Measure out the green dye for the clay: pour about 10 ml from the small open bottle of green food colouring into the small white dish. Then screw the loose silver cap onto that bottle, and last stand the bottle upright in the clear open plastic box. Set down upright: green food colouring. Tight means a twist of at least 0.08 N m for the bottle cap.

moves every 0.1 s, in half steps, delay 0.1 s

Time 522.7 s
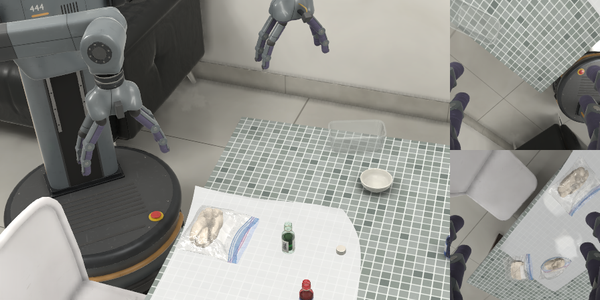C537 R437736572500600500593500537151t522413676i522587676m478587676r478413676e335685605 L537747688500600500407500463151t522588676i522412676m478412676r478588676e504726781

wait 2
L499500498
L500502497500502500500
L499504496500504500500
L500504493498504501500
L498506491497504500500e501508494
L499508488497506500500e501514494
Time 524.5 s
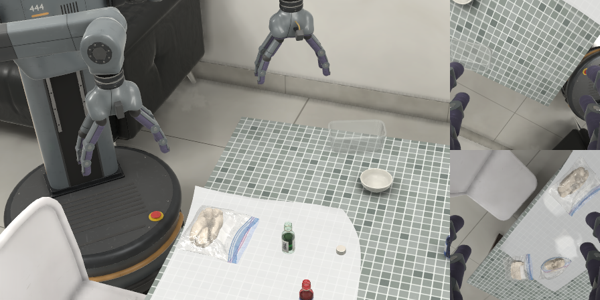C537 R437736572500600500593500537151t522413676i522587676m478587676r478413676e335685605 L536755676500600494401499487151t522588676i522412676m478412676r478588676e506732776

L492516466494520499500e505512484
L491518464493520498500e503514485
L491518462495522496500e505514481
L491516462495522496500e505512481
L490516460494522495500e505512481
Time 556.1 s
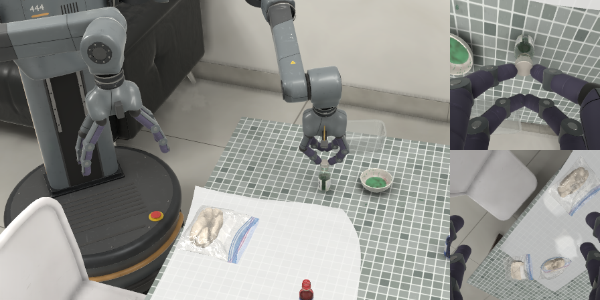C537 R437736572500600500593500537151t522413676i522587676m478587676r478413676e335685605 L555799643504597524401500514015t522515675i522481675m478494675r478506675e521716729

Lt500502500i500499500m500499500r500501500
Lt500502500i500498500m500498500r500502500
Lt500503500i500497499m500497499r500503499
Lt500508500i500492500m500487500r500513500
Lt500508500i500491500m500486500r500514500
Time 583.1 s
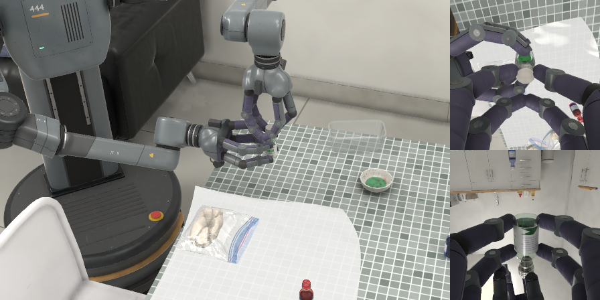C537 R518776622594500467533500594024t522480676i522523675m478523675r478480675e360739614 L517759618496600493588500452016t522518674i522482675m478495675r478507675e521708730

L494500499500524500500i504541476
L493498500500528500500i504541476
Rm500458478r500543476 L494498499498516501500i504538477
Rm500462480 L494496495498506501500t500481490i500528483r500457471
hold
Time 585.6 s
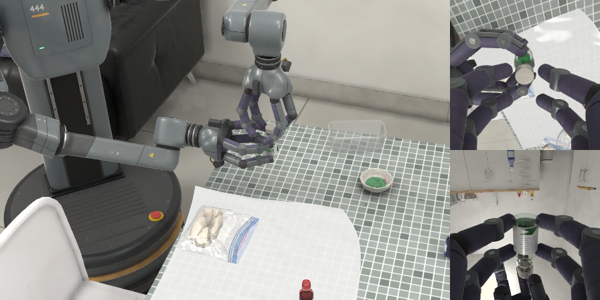C537 R518776622595500467533500595024t522480676i522523675m478522675r478479675e360739614 L516760618495600494579500439031t522525676i522475676m478475676r478525676e521709730

L491496492
hold
hold
hold
L502500503
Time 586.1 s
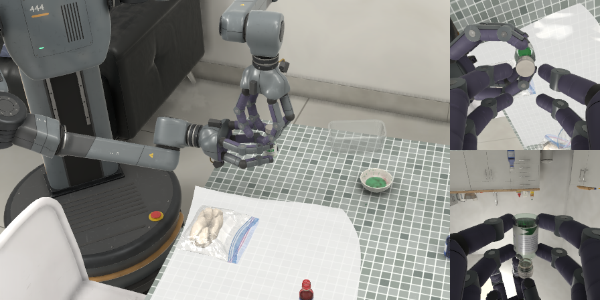C537 R518776622595500467533500595024t522480676i522523675m478522675r478479675e360739614 L515759616494600494579500439031t522525676i522475676m478475676r478525676e521709728

L505502504
hold
Ri501456477m501459479r501543475 L501500502
hold
hold
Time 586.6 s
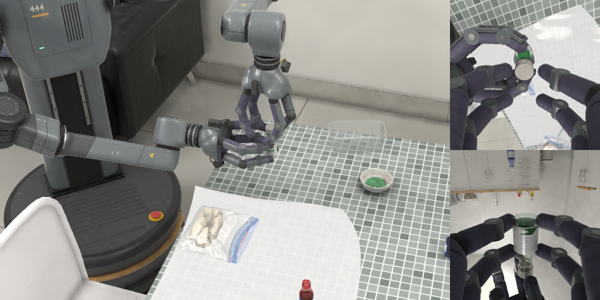C537 R518776622595500467533500595024t522480676i522523675m478522675r478479675e360739614 L515759617494600494579500439031t522525676i522475676m478475676r478525676e521709729

Lt500495500i500504500m500505500r500496500
Lt500494500i500505500r500495500
Lt500494500i500505500m500505500r500495500
Lt500494500i500505500m500505500r500495500
Lt500497500i500501500m500505500r500495500
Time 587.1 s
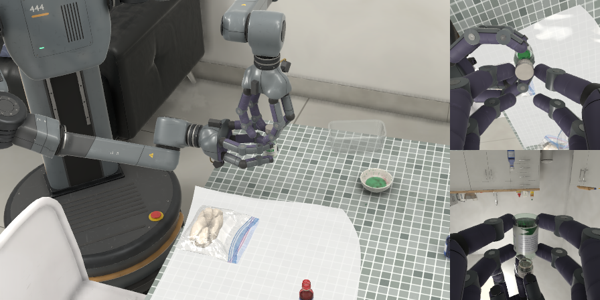C537 R518776622594500467533500594024t522480676i522523675m478522675r478479675e360739614 L515759617494600494579500439022t522520676i522478676m478479676r478521676e521709729

Lt500499500m500505500r500495500
Lt500500499m500506500r500495500
Li500501499m500505500r500495500
Lm500506500r500495500
Lm500506500r500495500
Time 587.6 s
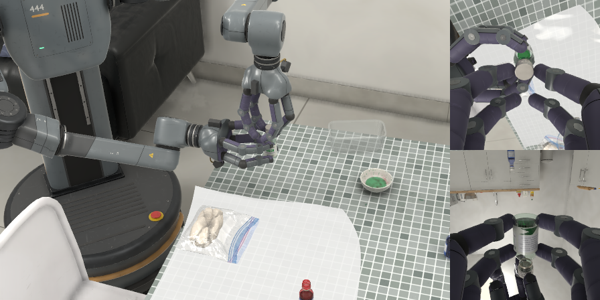C537 R518776622594500467533500594024t522480676i522523675m478522675r478479675e360739614 L515759617494600494579500439022t522519676i522478676m478487676r478514676e521709729

Lm500506500r500495500
Lm500505500r500495500
Lt500493498i500509497m500508496r500492496
Lt500481492i500526489m500524486r500476486
Lt500471485i500540479m500538474r500463475
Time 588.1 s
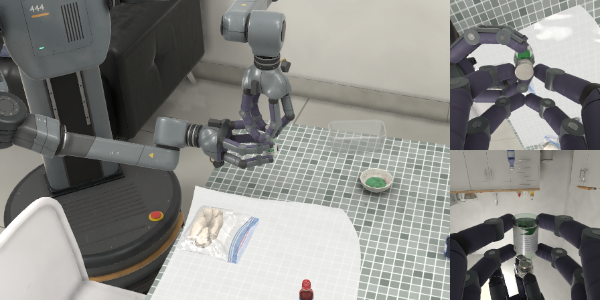C537 R518776622594500467533500594024t522480676i522523675m478522675r478479675e360739614 L515759617494600494579500439020t522518676i522479676m478493676r478508676e521709729

Lt500469483i500543475m500540471r500460472
Li500543476m500540472r500460473
hold
Ri501456477m501458478r501543475
hold
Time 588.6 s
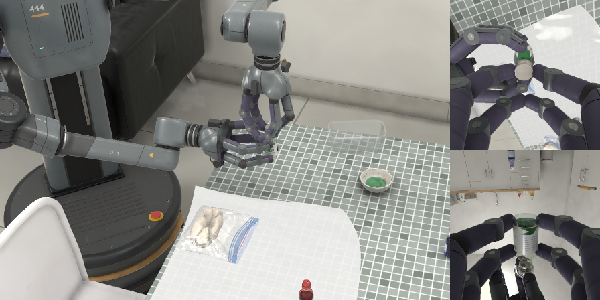C537 R518776622594500467533500594024t522480676i522523675m478522675r478479675e360739614 L515759617494600494579500439017t522516675i522480675m478495674r478507674e521709729

hold
hold
hold
hold
L498496501
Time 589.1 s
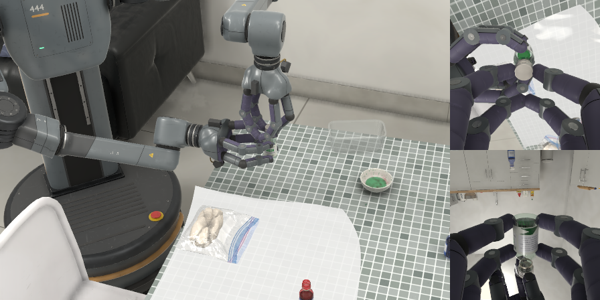C537 R518776622594500467533500594024t522480676i522523675m478522675r478479675e360739614 L515759617494600494579501439017t522516675i522480675m478495674r478507674e521709729

hold
hold
hold
L498498501499516498500
L497498502499528498500
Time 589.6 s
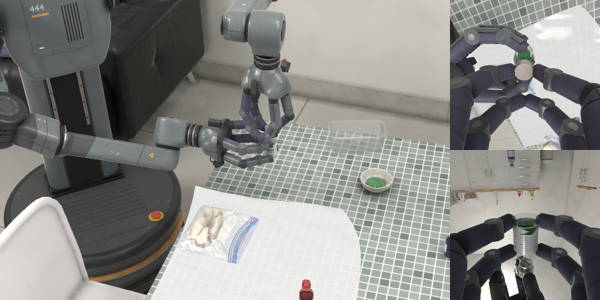C537 R517775622594500467533500594024t522480676i522523675m478522675r478479675e360739614 L515759617494600493578500437017t522516675i522480675m478495674r478507674e521709729

L497498502502518499500
L498498501502506499500
Lt500473486i500540478m500537475r500463476
Lt500479490i500533484m500530482r500470483
Rt500525488i501466484m501467485r501533483 Lt500479491i500532485m500529483r500471484
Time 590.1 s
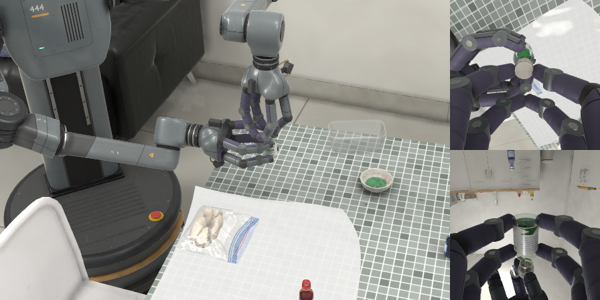C537 R518776622594500467533500594024t522480676i522523675m478522675r478479675e360739614 L515759617494600494570500429016t522516675i522480675m478495675r478507674e521709729

Rt500509497i500488496m500488496r500512496 Lt500476489i500536482m500533480r500467480
Rt500499500i500501500m500501500r500499500 Lt500477489i500535483m500532481r500468481
Rt500498500i500502500m500501500r500498500 Lt500482492i500526488m500524486r500476487
Rt500497500i500502500m500502500r500497500 Lt500486495i500521492m500519491r500482491
Rt500496500i500503500m500502500r500496500
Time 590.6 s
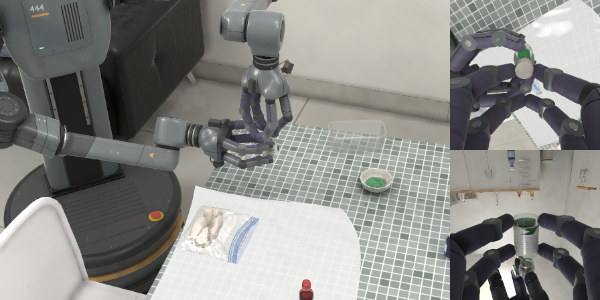C537 R518776622594500467533500594029t522477676i522526676m478525676r478477675e360739614 L515759618494600494570500429017t522517675i522480675m478494675r478507675e521709729

Rt500488500i500510500m500510500r500489501 Lt500486494r500481491
Rt500490500i500508500m500509500r500491501
Ri500505500m500506500
Rr500497500
hold
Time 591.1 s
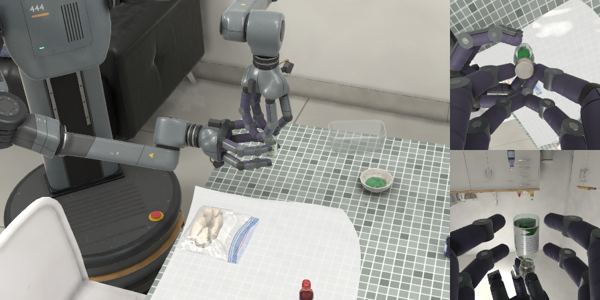C537 R518776622594500467533500594049t522466676i522534676m478534676r478468676e360739614 L515759618494600494570500429018t522517676i522480675m478494675r478507675e521709729

hold
R482500506
R461500515
R443498521
R431498522e450496480 L502498503
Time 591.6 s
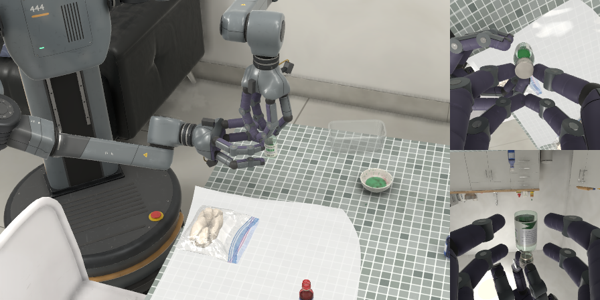C537 R512776624594500467533500594049t522466676i522534676m478534676r478466676e356739613 L515759618494600494570500429018t522517676i522480675m478494675r478507675e521709729

R421500528e444494480 L517502515500498500500
R413500531e437494480 L533504533500496500500
R408500535 L553508553500494500500
R407498533 L568510566500492500500
R421500528 L576512570500492500500
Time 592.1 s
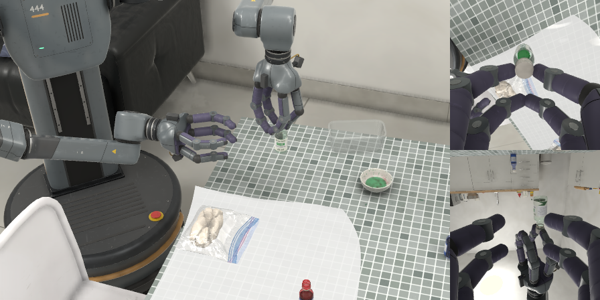C537 R488776632595501467533500595049t522466676i522534676m478534676r478466676e339738607 L524761627494600494573500431018t522517676i522480675m478494675r478507675e521709736

R443500521e461496495 L577512572500492500500
R468500511 L579512573500492500500
L579514573502492499500
L579514573502490499500
L579512573500490500500
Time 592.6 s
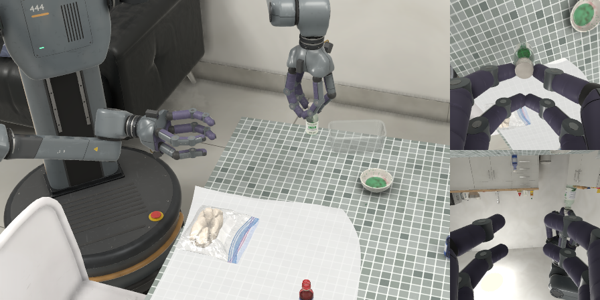C537 R477776636594500467533500594049t522466676i522534676m478534676r478466676e330738606 L546765647495600493578500437018t522517676i522480675m478494675r478507675e518708753

L577512575500492500500
L577512575500492497500
L576512573500490497500
L575512571502490499500
L570518565502492499500e495504516
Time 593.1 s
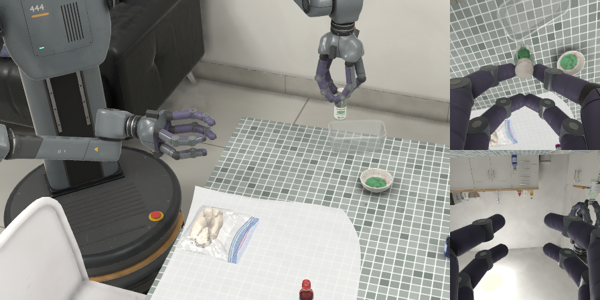C537 R477776636595500467533500595049t522466676i522534676m478534676r478466676e330738606 L568768668496600493583499445018t522517676i522480675m478494675r478507675e514707765

L557526555502494499500e497506515
L537534535500496500500i501521492m500519490
L519542518499496498500i501521492
L508542507i501521491
L503530500502498499500i501521491
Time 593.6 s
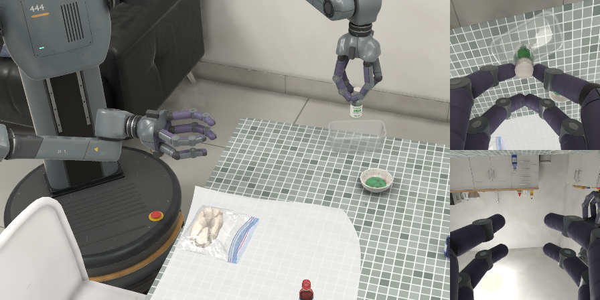C537 R477776636595500467533500595049t522466676i522534676m478534676r478466676e330738606 L579778679496600493586500449018t522517676i522480676m478494675r478507675e513707768

L499516498
R498500501
hold
hold
L500498500
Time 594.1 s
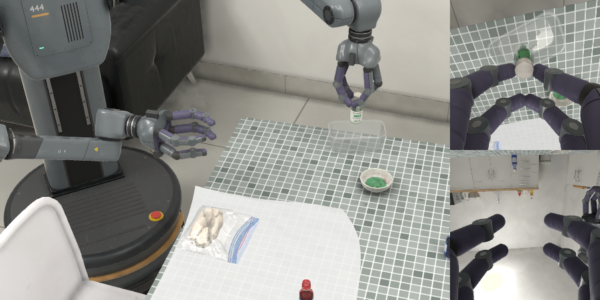C537 R477776636595500467533500595049t522466676i522534676m478534676r478466676e330738606 L579781679496600493586500450018t522517676i522480675m478494675r478507675e513708767

hold
L499504498
L498516494
L498532494
L499544496
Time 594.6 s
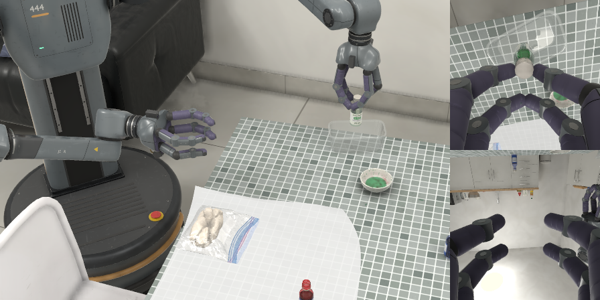C537 R477776636595500467533500595049t522466676i522534676m478534676r478466676e330738606 L579784678496600493586500450018t522517676i522480675m478494675r478507675e514708767

L499550498
L500552500
L500544500
L500534500
L499520498
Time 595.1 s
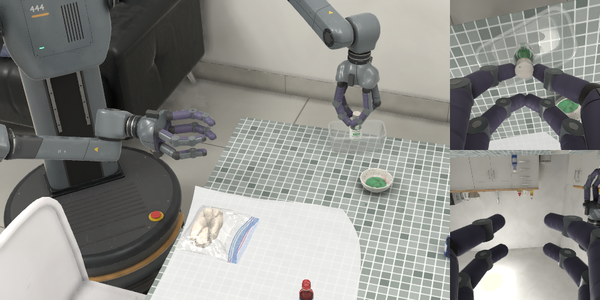C537 R477776636595500467533500595049t522466676i522534676m478534676r478466676e330738606 L579797678496600493586500450018t522517676i522480675m478494675r478507675e515709765

Li501521491
Li501521491
Li501521491
Li501521491
L500500500i501521491
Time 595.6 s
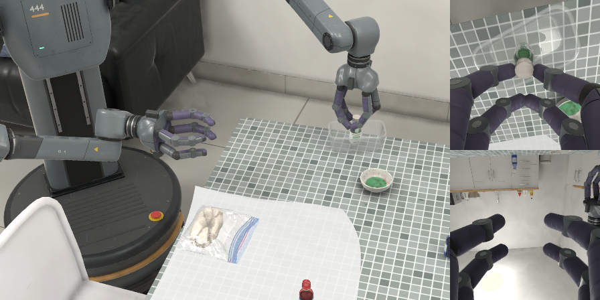C537 R477776636595500467533500595049t522466676i522534676m478534676r478466676e330738606 L579799677496600493586500450017t522517676i522480675m478494675r478507675e515709764

L500504500i501521492
L498508501i501521492
L498508501i501521491
L500506500i501521491
L500506500i501521491
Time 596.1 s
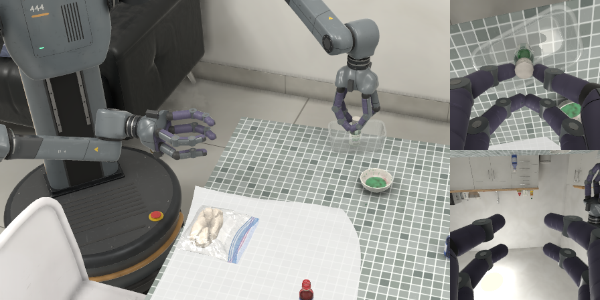C537 R477776636595500467533500595049t522466676i522534676m478534676r478466676e330738606 L579801678496600493586500450018t522517676i522480675m478494675r478507675e515709764

L500508500i501521491
L500508500i501521491
L500512500t500484493i501524490m500522488r500478488
L500500500t500480491i501530487m500527484r500473485
Li501529487
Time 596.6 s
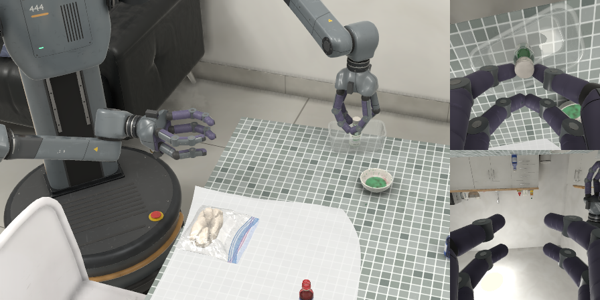C537 R477776636595500467533500595049t522466676i522534676m478534676r478466676e330738606 L579802677497600493586500450016t522516675i522481675m478494675r478507675e515709764

L501498502i501529487m500527484
Li501528487
Li501528487
Li501528487
Lt500486494i501520492m500520490r500480490
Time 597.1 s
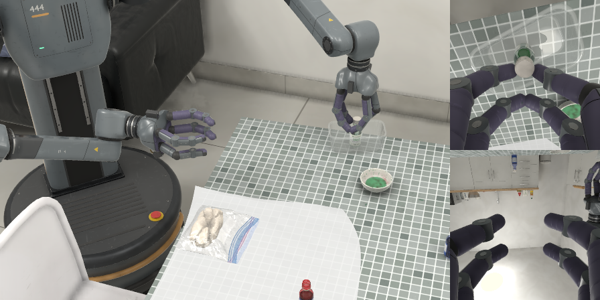C537 R477776636595500467533500595049t522466676i522534676m478534676r478466676e330738606 L579802677496600493586500450016t522516675i522481675m478494675r478507675e515709764

Lt500495498i500508498m500508497r500492497
Lt500501500i500499500m500499500r500501500
Lt500502500i500498500m500498500r500502500
Lt500503500i500497500m500497500r500503500
Lt500504500i500497500m500497500r500503500
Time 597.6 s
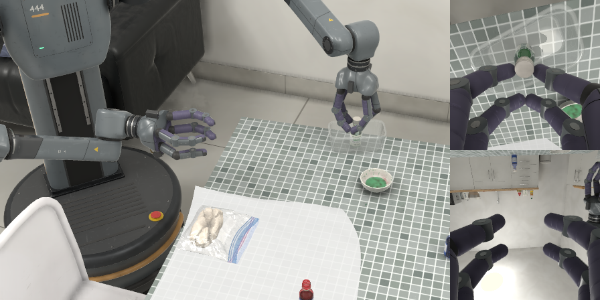C537 R477776636595500467533500595049t522466676i522534676m478534676r478466676e330738606 L579802677496600493586500450021t522519676i522479675m478492676r478510675e515709764

Lt500511500i500489500m500482500r500517500
Lt500511500i500487500m500479500r500519500
Lt500507500i500491500
Li500498500
Li500503500r500504500
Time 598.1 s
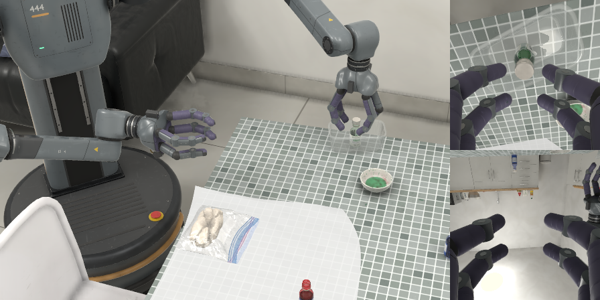C537 R477776636595500467533500595049t522466676i522534676m478534676r478466676e330738606 L579802677496600493586500450045t522530676i522467676m478472676r478528675e515709764

hold
hold
L500484500
L500466500
L498442501
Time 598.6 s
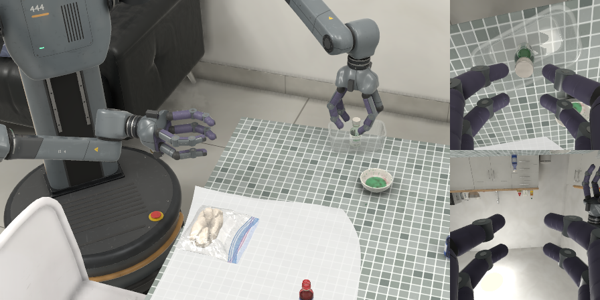C537 R477776636595500467533500595049t522466676i522534676m478534676r478466676e330738606 L579799677496600493586500450041t522530676i522470676m478470676r478531675e515709764

L500422503
L502406503
L502400506
L501412504
L501434502
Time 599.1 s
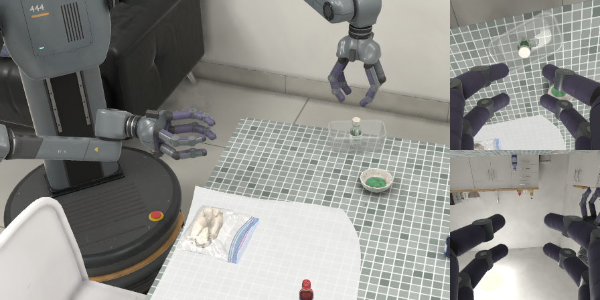C537 R477776636595500467533500595049t522466676i522534676m478534676r478466676e330738606 L579776679497600493586499450041t522530676i522470676m478470676r478531675e513707768

L501464502
L500490500
hold
hold
hold
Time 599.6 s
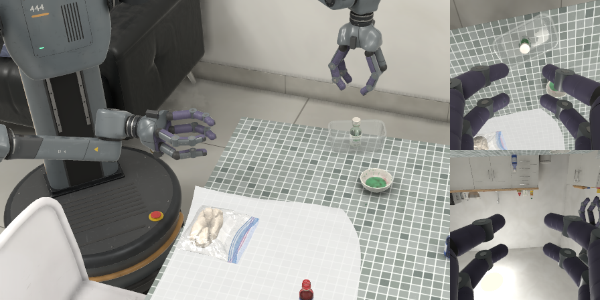C537 R477776636595500467533500595049t522466676i522534676m478534676r478466676e330738606 L580769679496600493586500450041t522530676i522470676m478470676r478531675e513706768

hold
hold
L500502500
hold
hold
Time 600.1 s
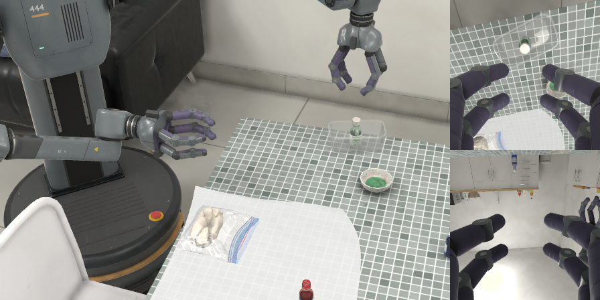C537 R477776636595500467533500595049t522466676i522534676m478534676r478466676e330738606 L580769679496600493586500450041t522530676i522470676m478470676r478531675e513706768

hold
hold
hold
hold
hold
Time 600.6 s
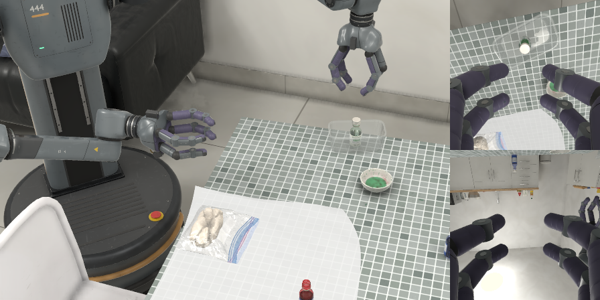C537 R477776636595500467533500595049t522466676i522534676m478534676r478466676e330738606 L580769679496600493586500450041t522530676i522470676m478470676r478531675e513706767

hold
hold
hold
hold
hold
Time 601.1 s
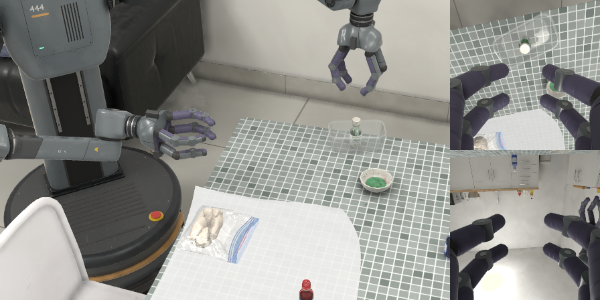C537 R477776636595500467533500595049t522466676i522534676m478534676r478466676e330738606 L580769679496600493586500450041t522530676i522470676m478470676r478531675e513706767

hold
hold
hold
hold
hold
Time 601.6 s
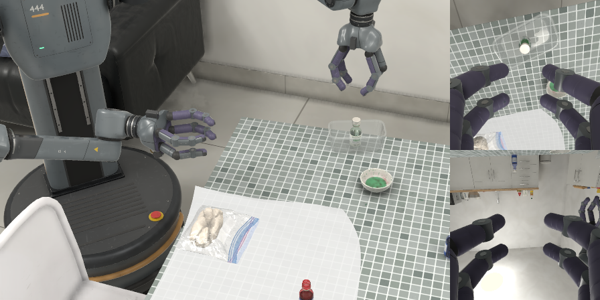C537 R477776636595500467533500595049t522466676i522534676m478534676r478466676e330738606 L580769679496600493586500450041t522530676i522470676m478470676r478531675e513706767

done
